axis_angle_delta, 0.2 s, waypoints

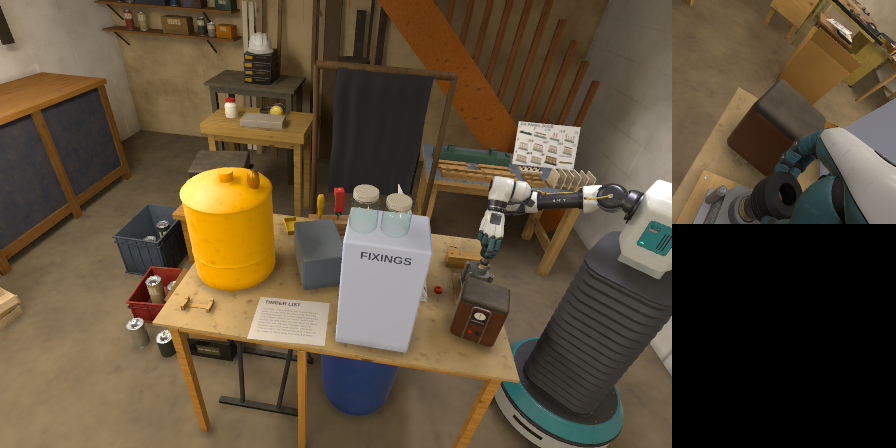R 473 -375 232, -2 0 -100, 85 52 -2, 40, tips 15 18 124, 23 73 125, 7 74 125, -10 43 56, -22 42 51. Base. Camera 1591 31 1038, -55 -61 -57, -76 64 5

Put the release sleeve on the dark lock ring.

position: 0.0 0.0 -0.2; rotation: -0.08 -0.02 -1.00 5.0; gripper: 2.6; thumb: 0.0 1.6 -0.3; index: -0.1 -0.7 -0.2; middle: 0.0 -0.9 -0.2; ring: 0.0 0.0 0.0; little: 0.0 0.0 0.0
